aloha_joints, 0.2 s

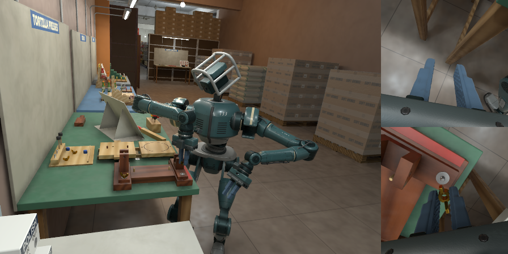R joints 107 22 -97 93 -74 89 -93, 454 -53 915, 0 0 -100, 29 96 0, 15. L joints 62 66 -80 129 -121 52 22, 415 162 774, 40 -41 -82, -71 -70 0, 28. Torso joints 263. Base. Camera 1438 218 1387, -93 -24 -29, -27 96 8
[1.087, 1.156, -1.388, 2.258, -2.104, 0.908, 0.385, 0.26, 1.871, 0.386, -1.689, 1.623, -1.296, 1.555, -1.631, 0.14, 0.263, 0.000, 0.000, 0.000]

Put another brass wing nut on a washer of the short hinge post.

[1.087, 1.157, -1.388, 2.258, -2.104, 0.908, 0.384, 0.26, 1.865, 0.385, -1.692, 1.624, -1.301, 1.550, -1.629, 0.09, 0.263, 0.000, 0.000, 0.000]
